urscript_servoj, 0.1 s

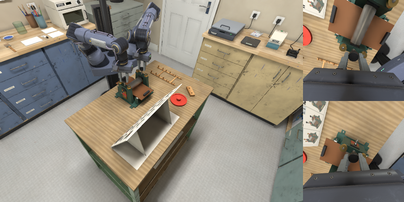R joints -5 50 34 55 -42 93 68, 579 -87 183, -1 0 -100, -57 -82 1, 29. L joints -9 39 27 73 -33 84 -10, 515 64 184, -1 -1 -100, -76 -65 1, 29. Torso joints 481. Base. Camera 1276 -287 777, -58 34 -74, 47 88 4
servoj([-0.0815, 0.8643, 0.5915, 0.9629, -0.7394, 1.6179, 1.1828]) # right
rq_move(189) # right
servoj([-0.1500, 0.6858, 0.4729, 1.2657, -0.5834, 1.4732, -0.1826]) # left
rq_move(189) # left
set_torso([0.481])
set_base([0.000, 0.000, 0.0000])

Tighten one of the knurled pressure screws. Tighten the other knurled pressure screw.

servoj([-0.1156, 0.8499, 0.5093, 0.9627, -0.6821, 1.5976, 1.6259]) # right
rq_move(210) # right
servoj([-0.1042, 0.7076, 0.5579, 1.2629, -0.6333, 1.4910, -0.6235]) # left
rq_move(210) # left
set_base([0.000, 0.000, -0.0001])
